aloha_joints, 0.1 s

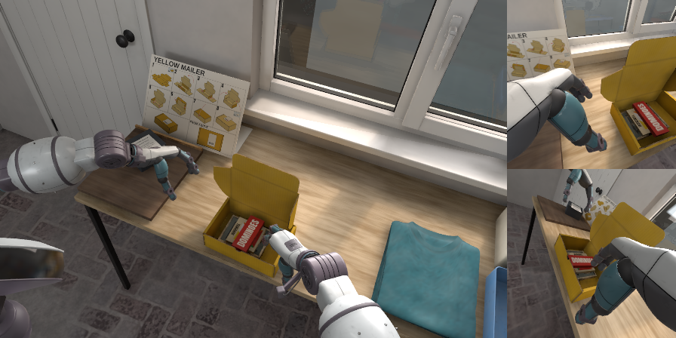R joints 79 73 -63 120 81 -38 -7, 640 -242 893, 12 16 -98, 65 73 20, 105, tips 21 -5 153, 30 121 155, 6 121 155. L joints 81 54 -56 115 57 -56 64, 731 121 942, -2 -50 -86, -100 4 -1, 95, tips 21 -1 154, 29 -116 155, 6 -118 154. Torso joints 421. Base. Camera 101 -394 1895, 61 27 -75, 43 -90 3
[1.421, 0.949, -0.985, 2.008, 0.999, -0.973, 1.117, 0.80, 0.021, -0.001, 0.154, 0.029, -0.116, 0.155, 0.006, -0.118, 0.154, 1.377, 1.278, -1.092, 2.094, 1.413, -0.655, -0.114, 0.88, 0.021, -0.005, 0.153, 0.030, 0.121, 0.155, 0.006, 0.121, 0.155, 0.421, 0.000, 0.000, 0.000]

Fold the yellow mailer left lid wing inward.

[1.461, 0.897, -0.973, 1.961, 0.991, -1.107, 1.335, 0.77, 0.022, -0.002, 0.153, 0.030, -0.114, 0.154, 0.006, -0.112, 0.154, 1.432, 1.189, -1.145, 2.086, 1.374, -0.703, -0.297, 0.93, 0.021, -0.008, 0.153, 0.030, 0.124, 0.155, 0.006, 0.124, 0.155, 0.421, 0.000, 0.000, 0.000]
